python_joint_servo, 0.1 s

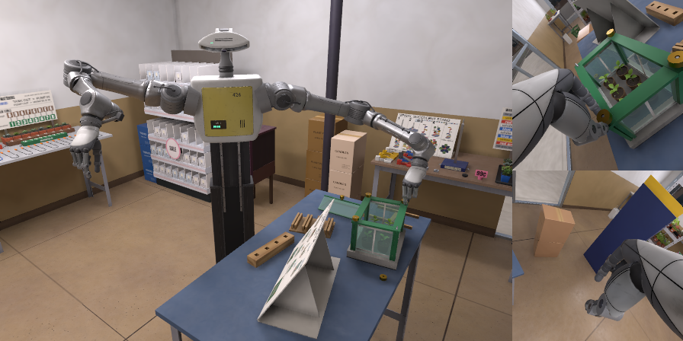R joints 51 109 -60 136 59 -54 72, 521 -452 441, 0 0 -100, 98 -21 0, 21, tips 14 24 134, 17 77 136, 7 47 80, -11 43 71. L joints -16 75 9 73 116 -65 -76, 372 733 183, 2 0 -100, -76 65 -2, 6, tips 16 -35 134, 17 -65 135, 7 -49 68, -11 -46 60. Torso joints 900. Base. Camera 1614 0 851, -93 7 -37, 9 100 -2
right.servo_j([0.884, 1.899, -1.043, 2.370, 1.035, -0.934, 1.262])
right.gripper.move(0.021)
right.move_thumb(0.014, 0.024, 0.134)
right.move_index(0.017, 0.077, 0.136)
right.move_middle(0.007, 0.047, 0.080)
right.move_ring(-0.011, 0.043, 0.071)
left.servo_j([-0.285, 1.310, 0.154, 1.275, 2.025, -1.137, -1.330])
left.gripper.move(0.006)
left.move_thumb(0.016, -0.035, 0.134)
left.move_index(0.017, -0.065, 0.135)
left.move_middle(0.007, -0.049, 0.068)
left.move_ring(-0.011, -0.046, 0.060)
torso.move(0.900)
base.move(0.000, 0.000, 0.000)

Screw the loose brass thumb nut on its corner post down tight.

right.servo_j([0.883, 1.900, -1.044, 2.370, 1.034, -0.933, 1.262])
right.move_index(0.016, 0.077, 0.135)
left.servo_j([-0.287, 1.310, 0.153, 1.278, 2.025, -1.137, -1.329])
left.gripper.move(0.000)
left.move_thumb(0.018, -0.058, 0.125)
left.move_index(0.021, -0.041, 0.125)
